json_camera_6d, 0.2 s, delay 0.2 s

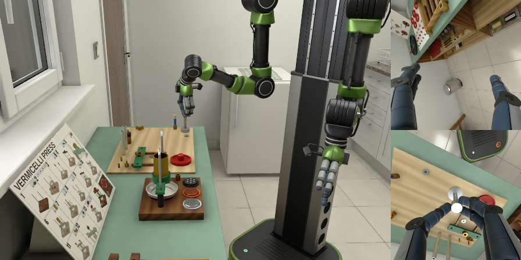R -46 -78 1559, 0 93 36, 52 31 -80, 13, tips 0 -16 145, 12 14 146, -12 14 146. L 359 179 954, -34 88 -33, 33 44 84, 126, tips 0 75 145, 12 -74 147, -12 -74 147. Base. Camera 683, 1 -93 -37
{"right": {"position": [-0.046, -0.078, 1.559], "rotation": [0.854, -0.188, 0.485, 0.520, 0.307, -0.797], "gripper": 0.013, "thumb": [0.000, -0.016, 0.145], "index": [0.012, 0.014, 0.146], "middle": [-0.012, 0.014, 0.146]}, "left": {"position": [0.359, 0.179, 0.954], "rotation": [-0.881, -0.181, 0.438, 0.327, 0.437, 0.838], "gripper": 0.126, "thumb": [0.000, 0.075, 0.145], "index": [0.012, -0.074, 0.147], "middle": [-0.012, -0.074, 0.147]}, "base": [0.000, 0.000, 0.000]}

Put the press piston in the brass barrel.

{"right": {"position": [-0.030, -0.064, 1.443], "rotation": [0.669, -0.272, 0.692, 0.743, 0.228, -0.629], "gripper": 0.000, "thumb": [0.000, -0.009, 0.142], "index": [0.012, 0.008, 0.144], "middle": [-0.012, 0.008, 0.144]}, "left": {"position": [0.359, 0.179, 0.954], "rotation": [-0.880, -0.181, 0.438, 0.327, 0.438, 0.838], "gripper": 0.126, "thumb": [0.000, 0.075, 0.145], "index": [0.012, -0.074, 0.147], "middle": [-0.012, -0.074, 0.147]}, "base": [0.000, 0.000, 0.000]}
